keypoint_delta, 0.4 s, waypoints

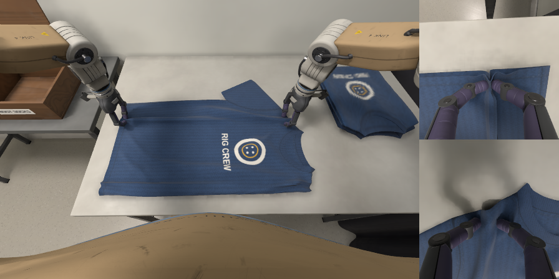R 289 541 397, 0 100 0, 1 0 -100, 23, tips 0 -21 146, 0 19 146. L -323 543 393, 0 100 0, -1 0 100, 3, tips 0 11 143, 0 -8 143. Base. Head 0 60. Camera 558, 0 87 49, 100 0 0

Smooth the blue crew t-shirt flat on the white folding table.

R500502500501501477501500520t500513496i500484494 L500501499500500495500500504t500490497i500514494 B500501500
